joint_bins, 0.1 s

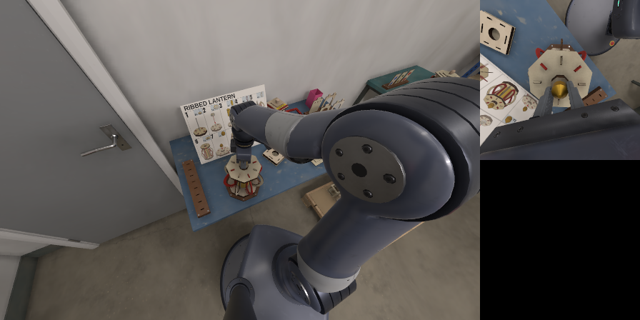R joints -46 22 96 0 62 118, 329 284 200, 0 0 -100, -95 -32 0, 29. Torso joints 503. Base. Camera 7 179 716, 52 19 -83, 35 -94 0

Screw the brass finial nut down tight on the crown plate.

128 128 128 128 127 137 0 128 128 128 128
